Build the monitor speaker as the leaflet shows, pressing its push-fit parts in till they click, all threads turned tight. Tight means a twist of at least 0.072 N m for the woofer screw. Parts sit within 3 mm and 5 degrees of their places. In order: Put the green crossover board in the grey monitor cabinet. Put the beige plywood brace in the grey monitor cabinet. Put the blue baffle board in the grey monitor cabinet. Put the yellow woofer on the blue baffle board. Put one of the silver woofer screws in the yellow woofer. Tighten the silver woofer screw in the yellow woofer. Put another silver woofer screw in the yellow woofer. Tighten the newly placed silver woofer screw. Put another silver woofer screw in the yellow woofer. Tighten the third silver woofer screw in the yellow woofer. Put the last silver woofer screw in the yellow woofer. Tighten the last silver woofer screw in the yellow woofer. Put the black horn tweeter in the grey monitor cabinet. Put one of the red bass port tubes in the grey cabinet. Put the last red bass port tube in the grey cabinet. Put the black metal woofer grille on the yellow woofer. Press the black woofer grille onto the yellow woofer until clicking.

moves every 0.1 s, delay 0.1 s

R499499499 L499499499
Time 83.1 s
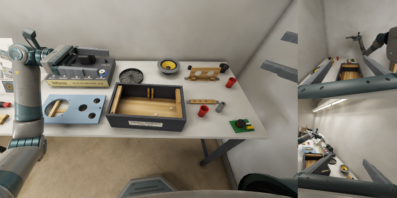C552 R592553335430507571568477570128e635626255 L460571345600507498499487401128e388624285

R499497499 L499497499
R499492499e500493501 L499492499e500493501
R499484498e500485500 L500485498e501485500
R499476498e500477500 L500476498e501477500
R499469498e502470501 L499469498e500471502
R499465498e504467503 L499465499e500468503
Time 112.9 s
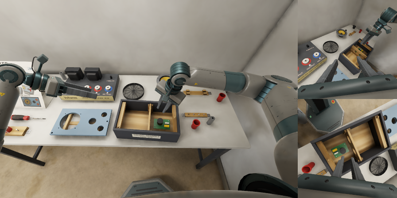C552 R518647345482598508425481563026e613589324 L435617346568568527564462434078e362616260

R524494508501524508500 L474541496487485517500
R524493510501524508500 L474541496487485517500
R525494509501525508500 L473540496486485516500
R524493509501525508500 L473540496486485516500
R524494509501525508500 L473540495486485517500
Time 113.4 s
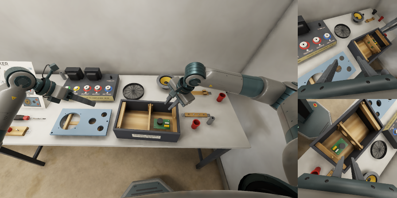C552 R527645349476596516452474584026e625589315 L424634345545586525584468456078e360614260

R524493509501524508500 L473540494486485517500
R525493509501524508500 L473540494487485517500e504498512
R525493509501524508500 L473539494487485517500e502494514
R525493509501524508500 L473539494487485517500e503494515
R525494509501524507500 L475536494487486516500e503493516
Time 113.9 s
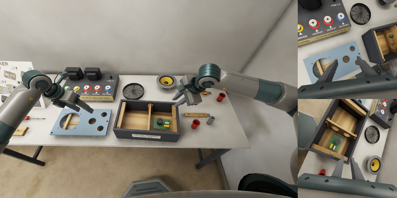C552 R537642353473593526485469594026e634588306 L414650343521597514596482479078e361613263

R526493509501525507500 L478532494489487514500e502491516
R525494509501525507500 L482524495491490511500e500490514
R525493509501525508500 L487517496494493508500e499491511
R525493509501524508500 L492509498e500494508
R526493509501524508500
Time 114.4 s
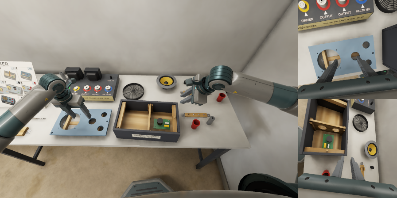C552 R546640357474590536520469593026e641587298 L405662341502600501600498497078e361610268

R526493509501524508500 L499500499500499501500
R526493509501524508500
R526494509501524507500
R526493509501525507500
R526494508501525507500
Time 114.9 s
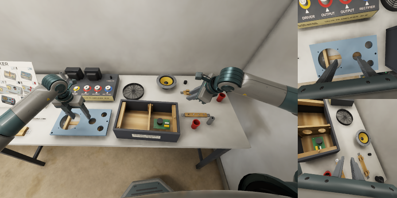C552 R556638361478587545552472581026e647585291 L404664341500600500600500499078e361609269

R527493508501525508500
R527493508501524508500
R527493508501524508500
R527493508501524507500
R526494508501525507500
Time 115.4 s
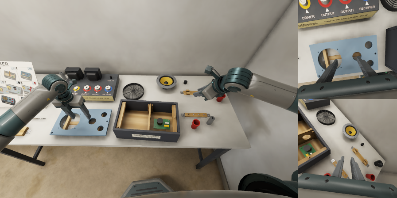C552 R567636365485584552578478558026e650584286 L404664341500600500600500499078e361609269

R526493508501525507500
R527494508501525507500
R527493507501524508500e503497495
R527494507501524508500e503496496
R527493507501524508500e502495498
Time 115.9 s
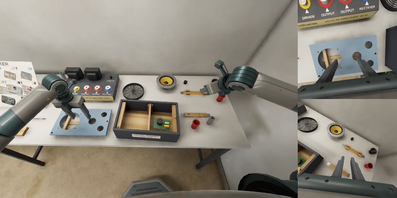C552 R577634368495583556595487529026e652583283 L404664341500600500600500499078e361609269

R527494507501524507500
R525494507501523507500
R522494506501521506500
R518495504501516505500
R513496502501512503500
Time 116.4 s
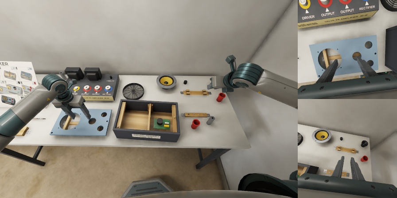C552 R587632371504582557600497497026e653582282 L404664341500600500600500499078e361609269

hold
hold
R501499499500501500500
hold
hold
hold
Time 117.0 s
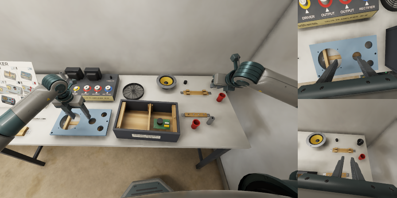C552 R591631372508582557599500487026e653582282 L404664341500600500600500499078e361609269

hold
R499499499
R498499499 L499499498
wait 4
L500503499
L500508499
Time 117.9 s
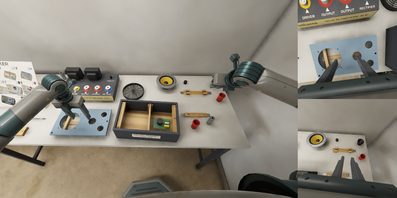C552 R590631372508582557599500487026e653582282 L404663341500600500600500499078e360609269

L500517499
L500524500
L500528500
L500527500
L500522499
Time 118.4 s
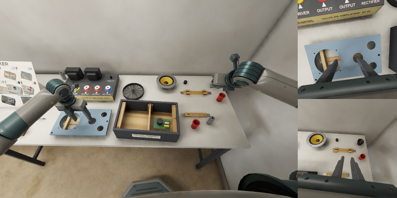C552 R590631372508582557599500487026e653582282 L404671341500600500600500499078e362611268

L500515499
R500498499
hold
hold
R500499499
